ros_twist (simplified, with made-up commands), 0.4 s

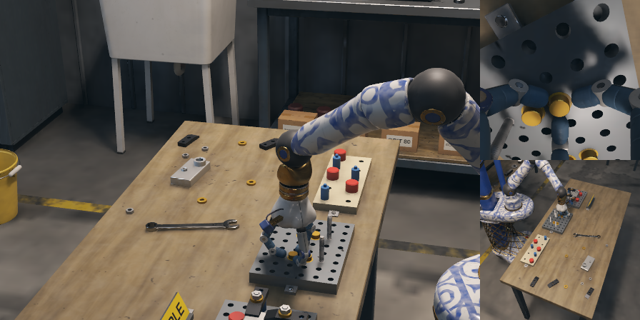R 505 -90 25, 1 1 -100, 34 -94 -1, 26, tips 0 -21 133, 18 10 132, -18 11 132. Base. Camera 597 1322 944, 1 -90 -44, -100 0 -2

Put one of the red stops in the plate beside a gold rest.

twist: {linear: {x: -0.007, y: -0.012, z: 0.076}, angular: {x: 0.00, y: 0.00, z: 0.00}}
gripper: {position: 0.041}
thumb: {thumb_x: 0.000, thumb_y: -0.020, thumb_z: 0.000}
index: {index_x: 0.013, index_y: 0.008, index_z: 0.001}
middle: {middle_x: -0.014, middle_y: 0.008, middle_z: 0.001}
cmd_vel: {linear: {x: 0.000, y: 0.000}, angular: {z: 0.000}}
